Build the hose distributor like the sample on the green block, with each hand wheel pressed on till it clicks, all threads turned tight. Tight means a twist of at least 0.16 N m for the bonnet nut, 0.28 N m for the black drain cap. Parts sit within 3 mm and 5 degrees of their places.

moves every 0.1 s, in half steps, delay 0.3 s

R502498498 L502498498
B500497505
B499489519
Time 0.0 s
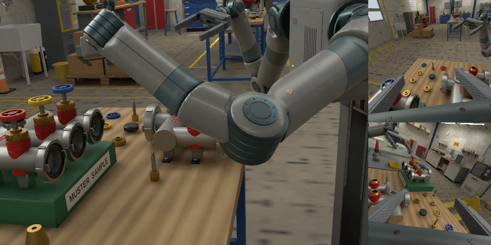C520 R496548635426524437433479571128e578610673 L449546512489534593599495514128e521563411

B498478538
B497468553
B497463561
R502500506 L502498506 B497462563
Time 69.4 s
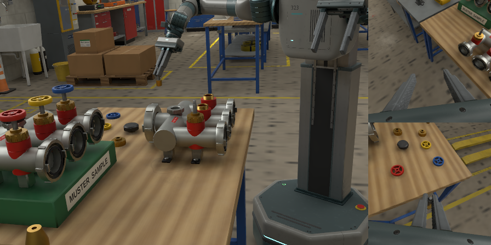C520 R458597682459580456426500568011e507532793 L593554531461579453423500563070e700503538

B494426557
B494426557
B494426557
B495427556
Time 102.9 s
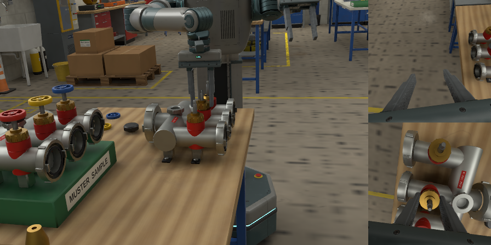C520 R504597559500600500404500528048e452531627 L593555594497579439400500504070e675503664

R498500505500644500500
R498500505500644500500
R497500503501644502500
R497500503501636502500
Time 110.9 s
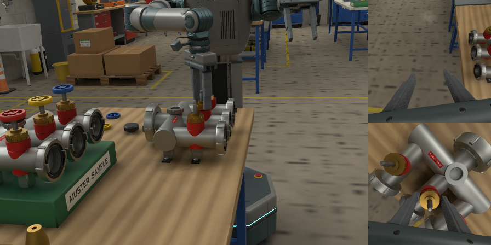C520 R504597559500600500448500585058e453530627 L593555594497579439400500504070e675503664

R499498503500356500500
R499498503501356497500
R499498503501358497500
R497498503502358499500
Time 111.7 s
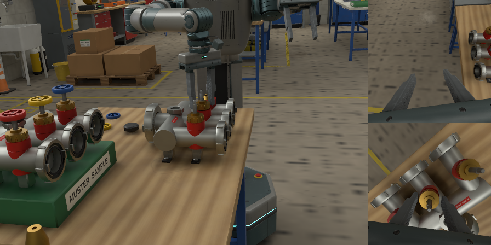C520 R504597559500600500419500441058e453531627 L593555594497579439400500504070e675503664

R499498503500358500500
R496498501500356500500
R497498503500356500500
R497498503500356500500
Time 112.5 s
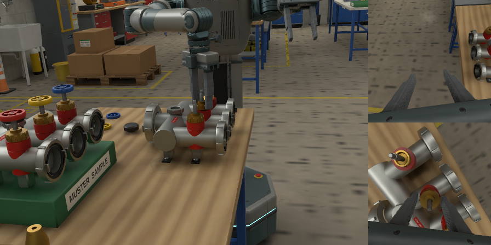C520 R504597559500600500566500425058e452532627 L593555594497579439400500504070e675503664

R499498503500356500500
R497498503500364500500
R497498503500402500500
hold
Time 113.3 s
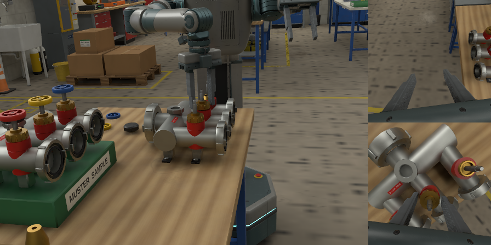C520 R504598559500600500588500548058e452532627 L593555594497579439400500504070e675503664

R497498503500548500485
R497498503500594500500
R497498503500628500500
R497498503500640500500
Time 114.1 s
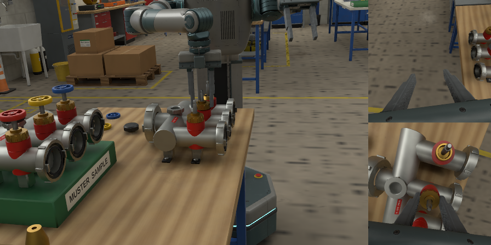C520 R504598559500600500598500480048e453532627 L593555594497579439400500504070e675503664

R497498503500644500500
R497496503500644500500
R497496503501644502500
R497496503501644502500
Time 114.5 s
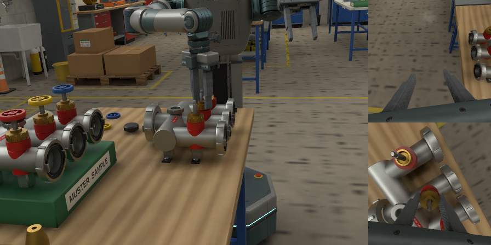C520 R504598559500600500552500415048e452532627 L593555594497579439400500504070e675503664

R497496503501644502500
R497496503500644500500
R497496503500644500500
R497496503500644500500
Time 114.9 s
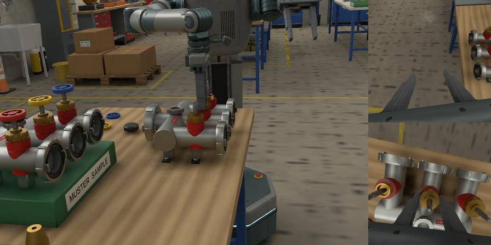C520 R504598559500600500472500404048e452532627 L593555594497579439400500504070e675503664

R497496503500644500500e511494496
R497496503500644500500
R497496503500644500500
R497496503501644502500
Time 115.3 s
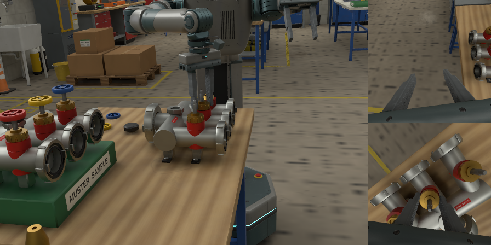C520 R504598559500600500410500456048e452532627 L593555594497579439400500504070e675503664

R497496503501644502500
R497496503501642502500
R497496503501642502500
R497496503501644502500
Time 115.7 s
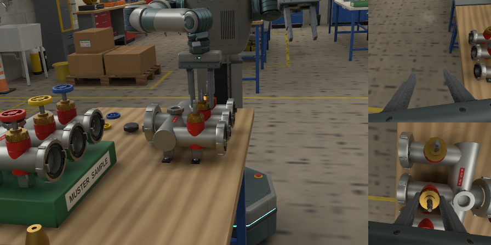C520 R504598559500600500407500536048e452531627 L593555594497579439400500504070e675503664

R497494503501644502500
R497494503501644502500
R497494503501644502500
R497494503500636500500
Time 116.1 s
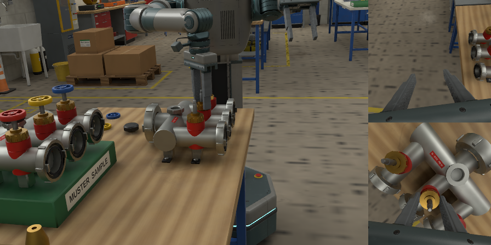C520 R504598559500600500463500593048e452531627 L593555594497579439400500504070e675503664

R497494503500598500500
R497494503500546500510
R497494503500476500500
R497494503500420500500
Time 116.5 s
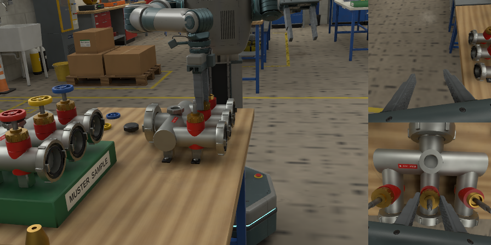C520 R504598559500600500541500591048e452530627 L593555594497579439400500504070e675503664

R499500503502386499500
R501500502502372499500
R501500502500368500500
R499498503499366498500
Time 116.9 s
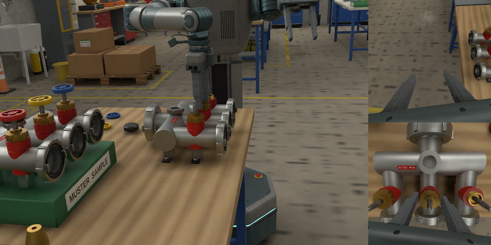C520 R504597559500600500529500596058e452530627 L593554594497579439400500504070e675503664

R497498503499364498500
R497498503500364500500
R499498503500366500500
R500498504500366500500
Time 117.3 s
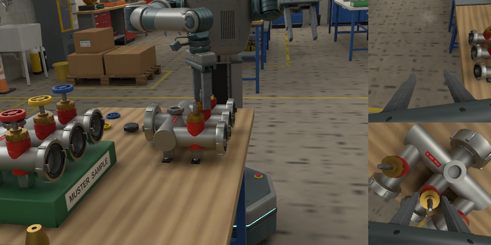C520 R504597559500600500455500589058e453530627 L593555594497579439400500504070e675503664

R500498504499366498500
R499498503499366498500
R497498503499366498500
R497498503500366500500
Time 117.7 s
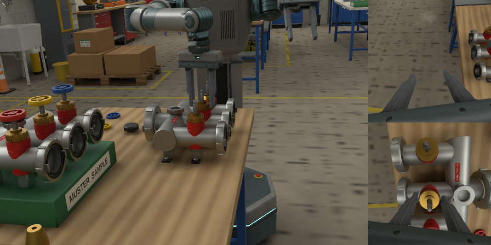C520 R504597559500600500405500532058e453531627 L593555594497579439400500504070e675503664

R499498503500366500500
R499498503500366500500
R499498503500366500500
R497498503500372500500
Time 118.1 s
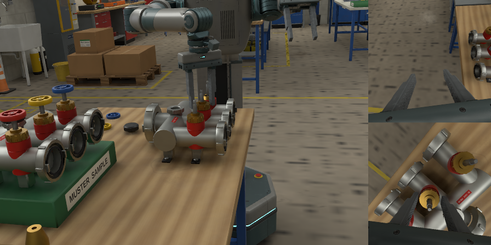C520 R504597559500600500410500457058e452531627 L593555594497579439400500504070e675503664

R497498503500408500500
hold
hold
R499498503500496500485
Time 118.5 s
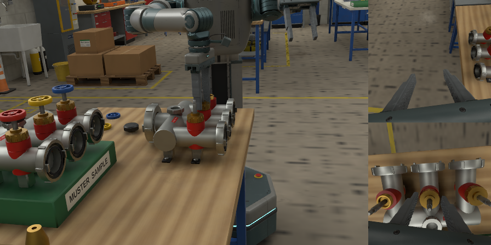C520 R504597559500600500464500407058e453531627 L593555594497579439400500504070e675503664

hold
hold
hold
R499498503500500500494
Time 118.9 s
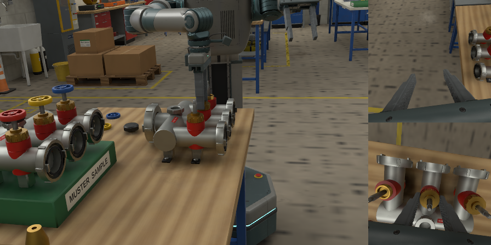C520 R504597559500600500477500403048e453531627 L593555594497579439400500504070e675503664

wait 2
R499498503500546500500
R499498503500592500500
R499498503500628500500
R499498503500638500500
R499498503498642501500
R498498501498644501500
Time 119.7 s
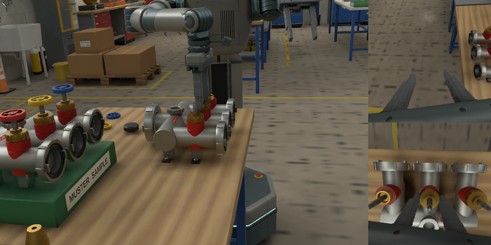C520 R504597559500600500458500409048e453531627 L593555594497579439400500504070e675503664

R498498501498644501500
R498498501498644501500
R496498501498642501500
R496498501498640501500
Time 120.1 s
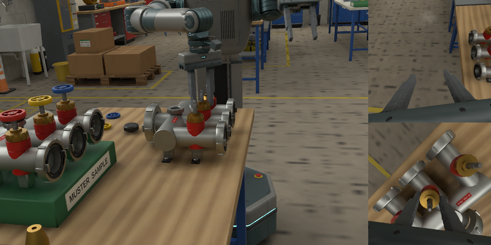C520 R504598559500600501405500468048e453531627 L593555594497579439400500504070e675503664

R496498501499628503500
R496498501501614502500
R499498503500600500500
R499498503500592500500
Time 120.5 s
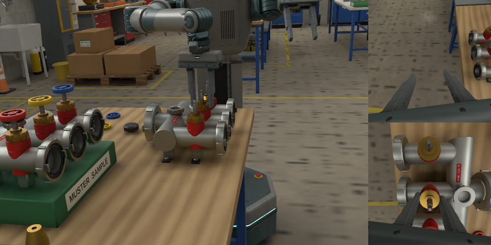C520 R504598559500600500411500546049e452531627 L593555594497579439400500504070e675503664

R499498503500566500500
hold
hold
hold
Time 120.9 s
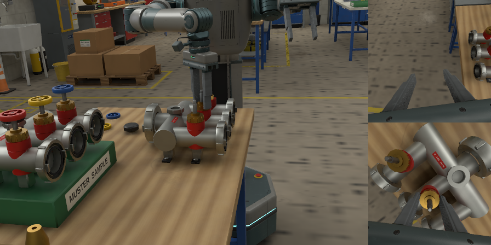C520 R504598559500600500454500589048e453531627 L593555594497579439400500504070e675503664

hold
R499498503500504500516
hold
hold
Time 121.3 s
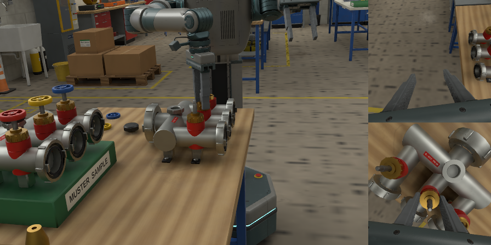C520 R504598559500600500467500594048e453531627 L593555594497579439400500504070e675503664

hold
hold
hold
R497478503
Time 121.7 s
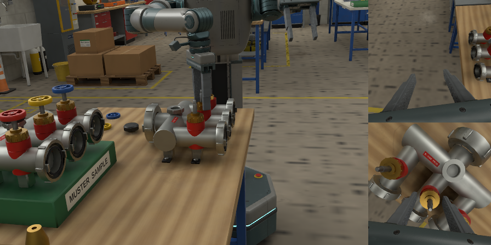C520 R504598559500600500468500595064e453531627 L593555594497579439400500504070e675503664

R497458503
R497428503
R495410504500498500508
R478408508500496500500
R455422517500492500500
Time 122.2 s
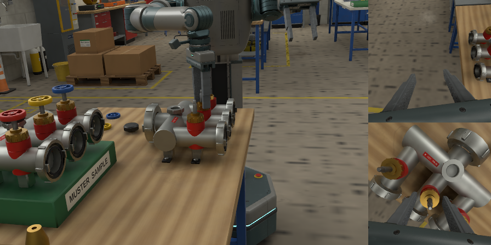C520 R504595559500600500469500595064e453530627 L593555594497579439400500504070e675503664

R418448526500480500500
R391472534500468500500
R370496540500452500500e384496537
R365510544502442499500e383508542
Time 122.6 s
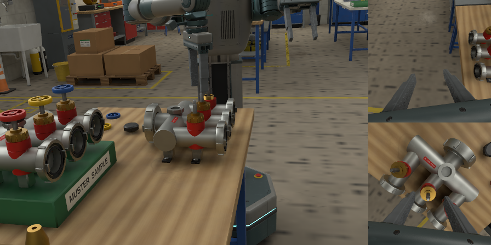C520 R502581560500600500467500594072e451522628 L594555594497579439400500504070e675503664

R365522544502434499500e387514547
R369530543502430499500e393526551
R369536543500428500500
R371538542500428500500
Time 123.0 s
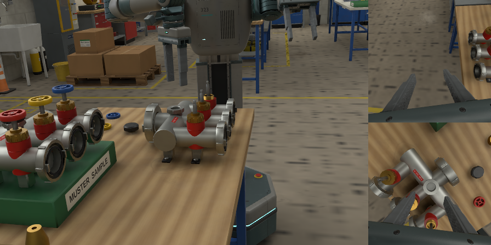C520 R482579565500600500446500584072e432520634 L593554594497579439400500504070e675503664

R371542542500428500500
R372546541502430499500
R372550539502430499500
R374552539500430500500
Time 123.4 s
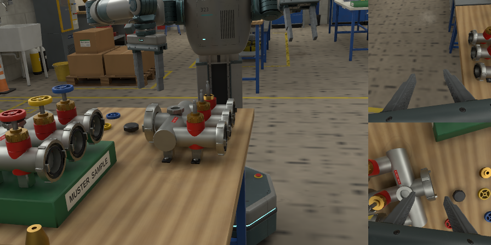C520 R460584572500600499417500555072e414525643 L593555594497579439400500504070e675503664

R376554540500428500500
R376558540500428500500
R380562539500428500500
R382566538500430500500
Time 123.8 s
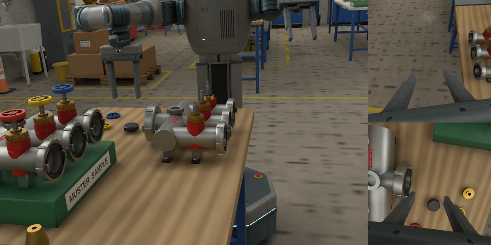C520 R439593578500600500402500518072e400530654 L593554594497579439400500504070e675503664

R387570536500438500500
R396572535500448500500e465526549
R411572529500464500500
R430566524498476501500
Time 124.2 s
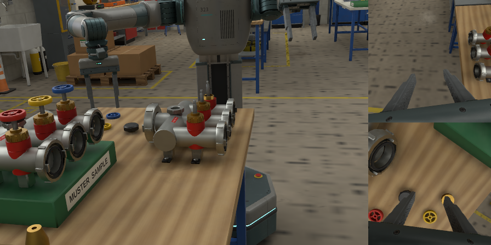C520 R419603584500600500403500476072e389535665 L593554594497579439400500504070e675503664

R455556517
R476540509499494503500
R489522504
hold
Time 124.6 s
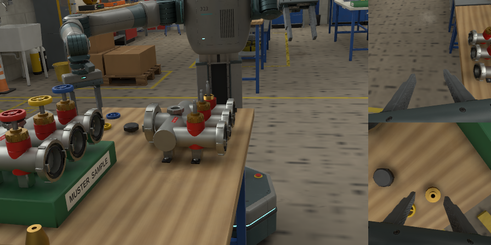C520 R403615589501600500412501453072e384540672 L593554594497579439400500504070e675502664

R501502502500500500500
hold
hold
hold
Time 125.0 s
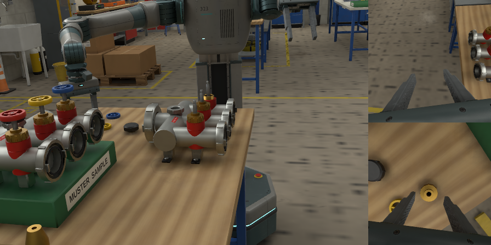C520 R399621590500600500413500451072e383542673 L593554594497579439400500504070e675502664

hold
hold
R504496500
hold
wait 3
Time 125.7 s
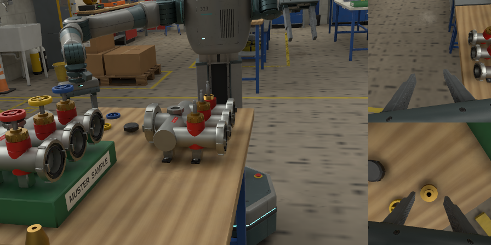C520 R400621590500600500413500451072e383542673 L593554594497579439400500504070e675502664

R504514500
R507528497
R506538498
R504534499
R502528499
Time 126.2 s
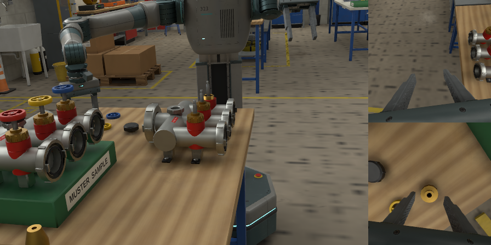C520 R400622590500600500413500451072e384542673 L593554594497579439400500504070e675502664

R503520501
hold
hold
hold
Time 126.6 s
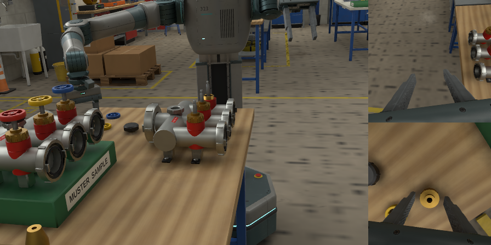C520 R401628589500600500413500451072e385545672 L593554594497579439400500504070e675502664

R501498502500500500460
R501498502500500500460
R501498502500500500460
R501498502500500500490
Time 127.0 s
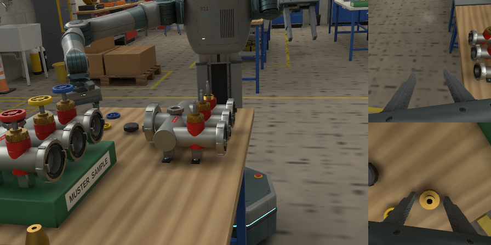C520 R401629589500600500413500451072e385546672 L593554594497579439400500504070e675502664

R501498502500500500490
R501498502500500500490
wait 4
R503482503
R508464504500498500500
R530444501500492500500
R556434501500480500500
R585428500500458500500
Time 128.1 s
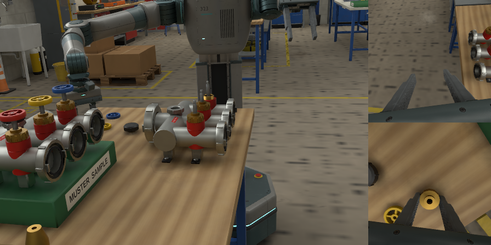C520 R401629589500600500413500451048e385545672 L593554594497579439400500504070e675502664

R606424499500432500500
R619424498500404500500e528468460
R621424499500384500500e531464456
R624428501502372499500
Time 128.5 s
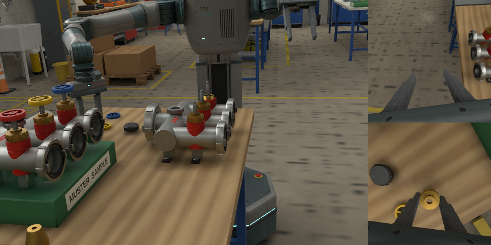C520 R408619589500600500418500442048e385542671 L593554594498579439400500504070e675502664

R624430501502368499500
R628432499502366499500
R628434499501366497500
R629436501501364497500
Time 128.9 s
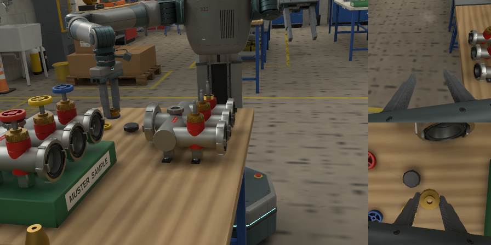C520 R428607589500600499466499406048e389536665 L593555594497579439400500504070e675503664

R629438501499364498500e565472439
R630440500500364500500e571470439
R630440500500364500500e578468439
R630442498500366500500e584474439
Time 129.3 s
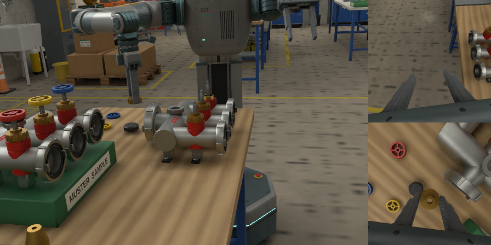C520 R449597588500600500542500409048e398532656 L593554594497579439400500504070e675503664

R630444498500366500500e587476442
R630448500500368500500e592474444
R630452500499372498500
R629458501499390498500
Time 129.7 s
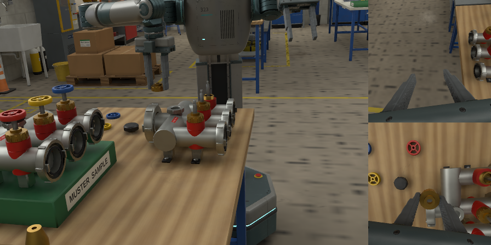C520 R468588588500600500590500457048e410527646 L593555594498579439400500504070e675503664

R624464501499410498500
R609478500500438500500
R592494500500462500500
R560510501500480500500
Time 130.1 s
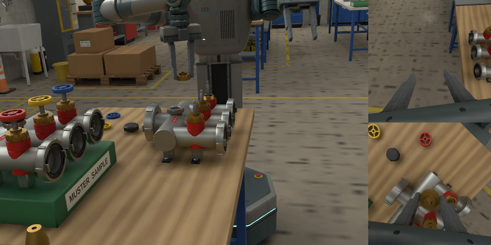C520 R493579587500600500593500537048e425523637 L593555594497579439400500504070e675503664

R533520503
hold
R501508504
hold
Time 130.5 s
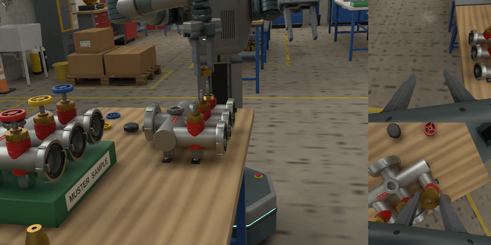C520 R510577587499600500578500562048e438521632 L594555594497579439400500504070e675503664

hold
hold
hold
hold
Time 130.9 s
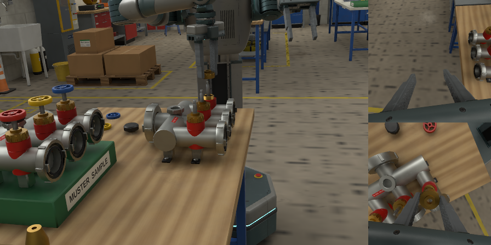C520 R511580587500600500577500563048e439523631 L593554594497579439400500504070e675503664

R494498502
hold
hold
R497498503
hold
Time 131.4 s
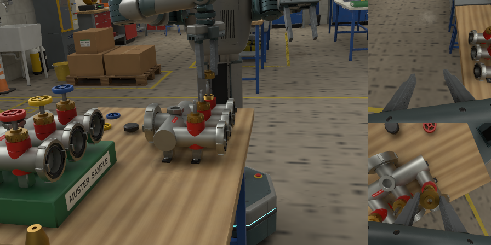C520 R511580587500600500577500563048e439523631 L593555594497579439400500504070e675503664

hold
R499506503
R499514503
R499522503500498500500
R499526503500496500500
R499536503500492500500
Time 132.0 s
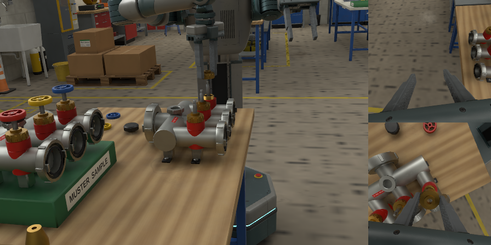C520 R511580587500600500577500563048e439523631 L593555594497579439400500504070e675503664

R498544501499488498500
R498550501499486498500
R497552503499486498500
R497544503500488500500
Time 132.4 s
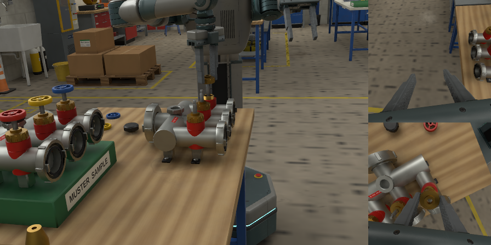C520 R511585587500600500576500565048e439526631 L593555594497579439400500504070e675503664

R499536503500490500500
R499526503
R499518503
hold
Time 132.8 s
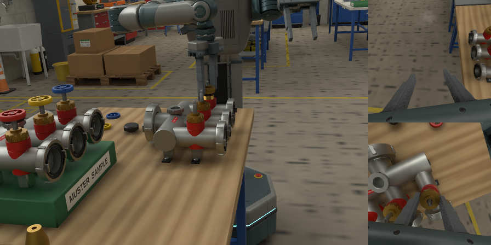C520 R511594587500600500571500571048e438531631 L593555594497579439400500504070e675503664

hold
hold
R497504503500544500504
R497504503500590500500
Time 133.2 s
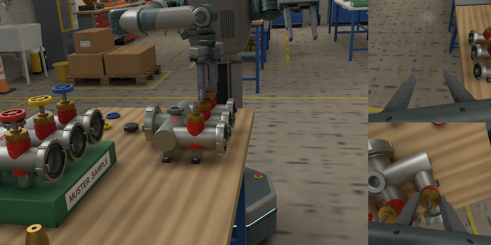C520 R511597587500600500569500573048e438533631 L593554594497579439400500504070e675503664

R497504503498626501500
R497504503498640501500e502498499
R497504503500642500500
R497504503500644500500
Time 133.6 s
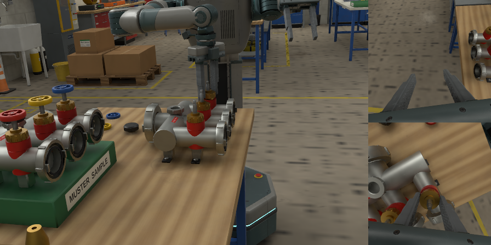C520 R511597587500600500582500558048e438533631 L593555594497579439400500504070e675503664

R497504503500644500500
R497504503500644500500
R499504503500642500500
R499504503500642500500
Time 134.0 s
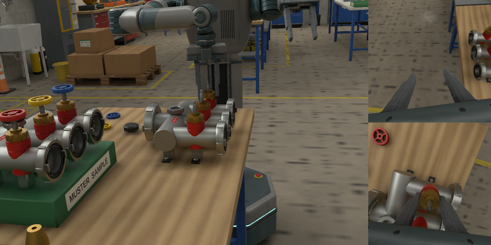C520 R511597587500600500598500482048e438532631 L593554594497579439400500504070e675503664

R499502503500644500500
R499502503500644500500
R499502503500644500500e506498498
R499502503500644500500
